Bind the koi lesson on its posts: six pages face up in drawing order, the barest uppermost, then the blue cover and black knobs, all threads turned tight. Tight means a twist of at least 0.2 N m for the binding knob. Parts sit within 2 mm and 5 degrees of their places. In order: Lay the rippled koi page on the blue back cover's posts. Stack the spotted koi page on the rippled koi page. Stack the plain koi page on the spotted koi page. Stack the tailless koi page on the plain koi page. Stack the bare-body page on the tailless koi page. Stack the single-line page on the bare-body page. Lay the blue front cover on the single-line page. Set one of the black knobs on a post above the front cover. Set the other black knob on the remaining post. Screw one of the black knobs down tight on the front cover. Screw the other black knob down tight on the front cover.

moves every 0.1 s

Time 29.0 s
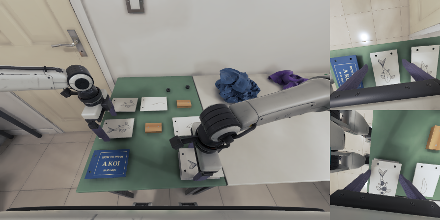C550 R526620284500600501497499600104e599535292 L436621325499600500495499600128e383526279 E500550

R499509500e497505501 L500501500
R500512500 L500506500
R500513500 L500509500
R500513500 L500509500500500499500
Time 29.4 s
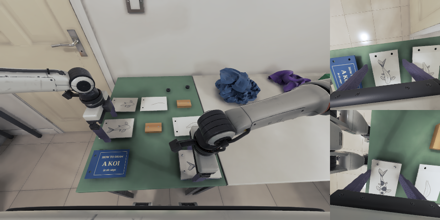C550 R526624284500600501497499600104e598537292 L436623325500600500495500600128e383526280 E500550

R500512500 L500507500
R500507500 L500504500
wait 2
R500500500500500500524 L500500500500500500465
hold
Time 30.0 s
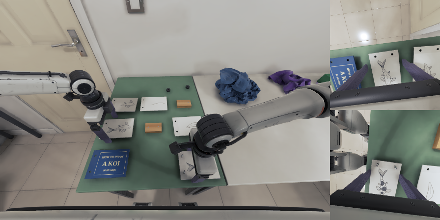C550 R526627284499600500497499600104e598540292 L436625325500600500495500600128e383527280 E500550

hold
hold
hold
hold
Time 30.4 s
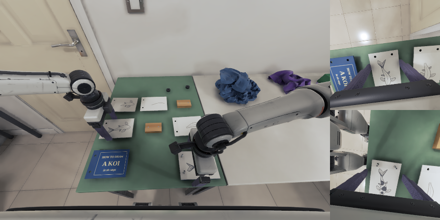C550 R526627284500600500497499600128e598540292 L436625325500600500495500600104e383527280 E500550

R500498500 L500498500
R500488500 L501488500
R502476502 L504478498
R511468508 L518476493e505486502
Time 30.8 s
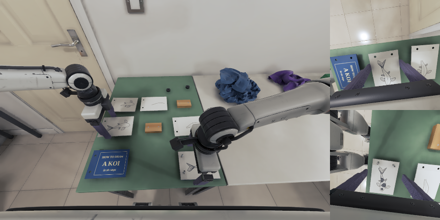C550 R527620284499600501497499600128e599536292 L437618324501600501494499600104e382525279 E500550

R522468516 L533481486e514485510
R533479524 L543490482499501501500
R540491530 L547497480
R544497532499500499500 L549501479
